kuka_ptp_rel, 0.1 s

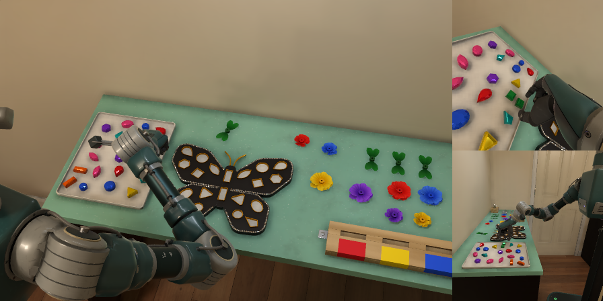R joints 40 24 -57 108 20 -80 44, 528 26 823, 4 1 -100, 96 29 4, 20, tips 15 22 124, 15 70 125, 6 43 74, -10 40 66, -22 39 59. Torso joints 667. Base. Camera -218 -618 1967, 57 31 -76, 44 -90 -4

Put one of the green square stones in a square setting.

GRIP(19.4)
SET_index({index_x -0.2, index_y 2.4, index_z 0.8})
SET_middle({middle_x 0.0, middle_y -0.1, middle_z 1.3})
SET_ring({ring_x -1.0, ring_y -0.1, ring_z 0.0})
